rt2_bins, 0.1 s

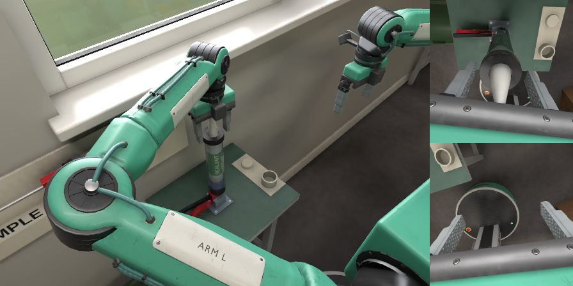R 431 -211 341, 0 1 -100, 0 -100 -1, 110. L 568 167 330, 1 0 -100, -3 -100 0, 71. Base. Camera 98 443 844, 60 -36 -71, -55 -83 -5

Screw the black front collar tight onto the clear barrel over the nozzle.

0 128 128 128 128 128 128 0 128 128 129 128 130 172 90 128 128 128
